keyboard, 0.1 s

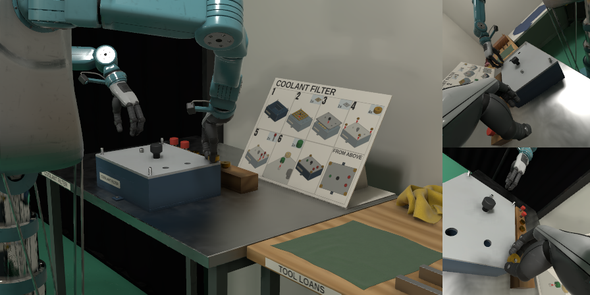R -24 404 1545, 0 100 0, -20 0 98, 18, tips 18 31 124, 24 62 125, 6 67 125. L -275 388 1787, 0 100 0, -74 0 68, 50, tips 15 -14 124, 22 -79 125, 4 -79 125. Base. Camera 511, 0 24 97, 100 0 0

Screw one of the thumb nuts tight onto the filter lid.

R> f1 e2 x15
